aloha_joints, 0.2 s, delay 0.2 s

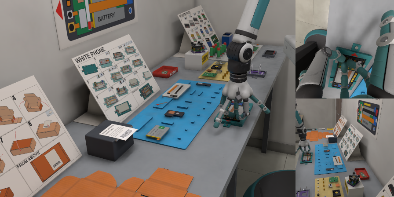R joints -38 32 124 0 24 96, 391 258 23, 0 0 -100, 53 -85 0, 8, tips 0 -11 133, 112 -36 129, 7 10 133, -8 10 133, -113 -37 129. Torso joints 705. Base. Camera 519 1361 576, 16 -90 -39, -99 -15 -6
[-0.660, 0.561, 2.168, -0.001, 0.411, 1.672, 0.05, 0.000, -0.011, 0.133, 0.112, -0.036, 0.129, 0.007, 0.010, 0.133, -0.008, 0.010, 0.133, -0.113, -0.037, 0.129, 0.705, 0.000, 0.000, 0.000]

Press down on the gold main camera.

[-0.660, 0.565, 2.170, -0.001, 0.406, 1.671, 0.00, 0.000, -0.005, 0.133, 0.112, -0.037, 0.129, 0.002, 0.003, 0.135, -0.001, 0.002, 0.135, -0.113, -0.036, 0.130, 0.705, 0.000, 0.000, 0.000]
